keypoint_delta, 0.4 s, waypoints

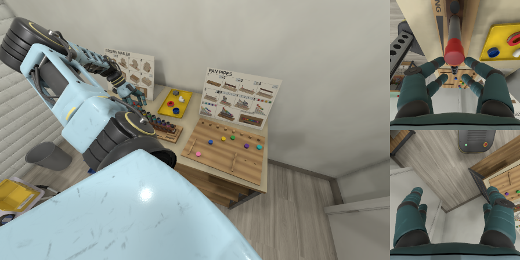R 409 252 -91, 0 100 0, -61 0 79, 112, tips 19 -66 131, 19 66 131, -19 66 131, -19 -66 131. L -294 477 522, 40 90 -14, 33 0 94, 33, tips 19 24 131, 19 -25 131, -19 -22 131, -19 21 130. Base. Head 52 53. Camera 659, 0 80 61, 100 0 0

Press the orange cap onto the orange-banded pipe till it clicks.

R501500500499501500499500500 L496499496497500508511500513t500499500i500501500m500499500r500501500 B500500499 E499500
